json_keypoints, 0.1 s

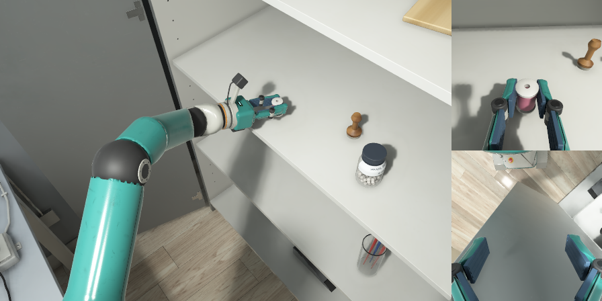R 367 53 292, 0 0 -100, 0 100 0, 96. L 321 850 54, 80 53 -27, 55 -83 0, 26. Camera 383 120 783, -18 61 -77, 98 13 -13
{"right": {"points": [367.1, 53.0, 412.0, 366.9, -5.0, 292.0, 367.1, 111.0, 292.0]}, "left": {"points": [224.6, 786.3, 86.9, 333.3, 831.3, 54.0, 308.0, 869.2, 53.9]}}

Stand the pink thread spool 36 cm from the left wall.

{"right": {"points": [367.3, 52.9, 411.9, 367.1, -5.1, 291.9, 367.3, 110.9, 291.9]}, "left": {"points": [218.8, 800.4, 84.7, 313.1, 867.8, 51.8, 299.7, 883.3, 51.8]}}
